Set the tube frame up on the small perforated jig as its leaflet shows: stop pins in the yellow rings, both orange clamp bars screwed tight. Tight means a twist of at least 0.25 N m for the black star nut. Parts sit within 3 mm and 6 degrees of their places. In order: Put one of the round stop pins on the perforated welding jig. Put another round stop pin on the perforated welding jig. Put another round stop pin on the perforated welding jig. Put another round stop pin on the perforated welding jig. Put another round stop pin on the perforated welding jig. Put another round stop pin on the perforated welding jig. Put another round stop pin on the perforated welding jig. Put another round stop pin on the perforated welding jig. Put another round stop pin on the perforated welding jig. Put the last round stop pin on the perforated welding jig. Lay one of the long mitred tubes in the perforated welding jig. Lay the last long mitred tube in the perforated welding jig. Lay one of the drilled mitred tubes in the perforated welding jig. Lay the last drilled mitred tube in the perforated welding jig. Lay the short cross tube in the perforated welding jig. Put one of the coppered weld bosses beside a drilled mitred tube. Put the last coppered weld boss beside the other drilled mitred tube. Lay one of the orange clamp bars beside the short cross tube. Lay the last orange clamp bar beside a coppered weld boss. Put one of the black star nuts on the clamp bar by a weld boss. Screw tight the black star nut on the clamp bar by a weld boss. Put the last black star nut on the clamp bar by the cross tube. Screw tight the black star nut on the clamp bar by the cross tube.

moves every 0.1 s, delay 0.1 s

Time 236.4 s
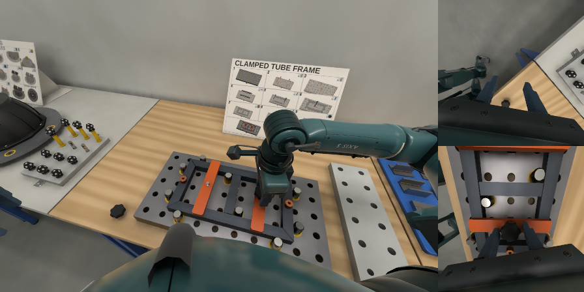C545 R530604309500600501493499600047e604558304 L389592287500600501469499595054e366539215 E489545

R500500500500445499500
R499500500500445500500
R500500500500446500500
R500500500500446500500
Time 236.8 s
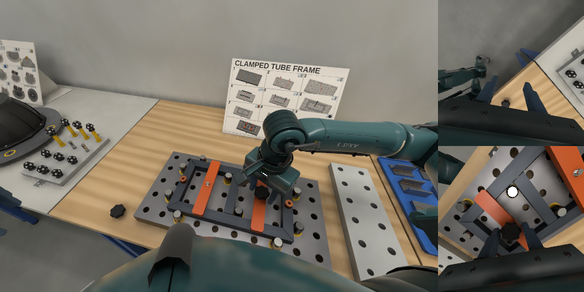C545 R529604309501600501422500563047e604556304 L389592287500600501469499595054e366539215 E489545

R500500500500445500500e501493501
R500500500500445500500
R500500500500445499500
R500500500500445499500
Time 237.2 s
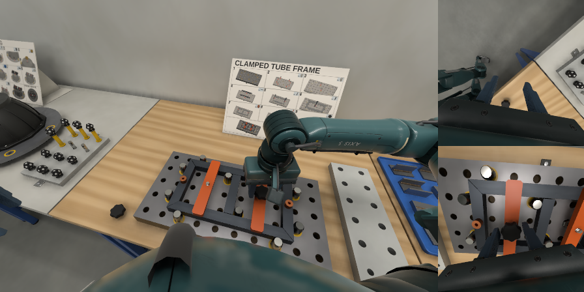C545 R529604309500600501401500488047e604554305 L389592287500600501469499595054e366539215 E489545

R500500500500451500500
R500500500499462500500
R500500500500476500460
R500500500500489500460
